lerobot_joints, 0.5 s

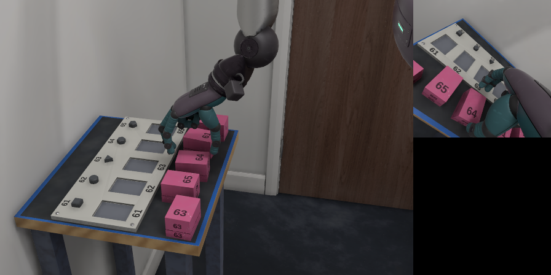R joints 18 71 13 114 -3 -39 -21, 479 4 58, 0 0 -100, 99 10 0, 68, tips 15 5 124, 24 88 125, 7 88 125, -10 40 66, -21 39 60. Torso joints 888. Base. Camera 260 761 572, 21 -82 -53, -97 -24 -1
{"j1.pos": 18.1, "j2.pos": 71.4, "j3.pos": 13.2, "j4.pos": 113.7, "j5.pos": -2.5, "j6.pos": -39.5, "j7.pos": -21.1, "grip.pos": 71, "thumb_x.pos": 14.9, "thumb_y.pos": 5.3, "thumb_z.pos": 124.4, "index_x.pos": 23.6, "index_y.pos": 87.9, "index_z.pos": 125.4, "middle_x.pos": 6.5, "middle_y.pos": 88.2, "middle_z.pos": 125.4, "ring_x.pos": -9.7, "ring_y.pos": 40.4, "ring_z.pos": 66.1, "little_x.pos": -21.3, "little_y.pos": 39.2, "little_z.pos": 59.7, "t1.pos": 887.7, "forward.pos": 0.0, "left.pos": 0.0, "turn_left.pos": 0.0}

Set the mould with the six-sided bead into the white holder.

{"j1.pos": 17.7, "j2.pos": 78.9, "j3.pos": 12.3, "j4.pos": 108.3, "j5.pos": -4.2, "j6.pos": -41.5, "j7.pos": -20.9, "grip.pos": 71, "thumb_x.pos": 15.0, "thumb_y.pos": 5.0, "thumb_z.pos": 124.4, "index_x.pos": 23.6, "index_y.pos": 88.1, "index_z.pos": 125.4, "middle_x.pos": 6.1, "middle_y.pos": 87.8, "middle_z.pos": 125.3, "ring_x.pos": -9.8, "ring_y.pos": 40.5, "ring_z.pos": 66.8, "little_x.pos": -20.7, "little_y.pos": 39.2, "little_z.pos": 59.1, "t1.pos": 887.7, "forward.pos": 0.0, "left.pos": 0.0, "turn_left.pos": 0.0}
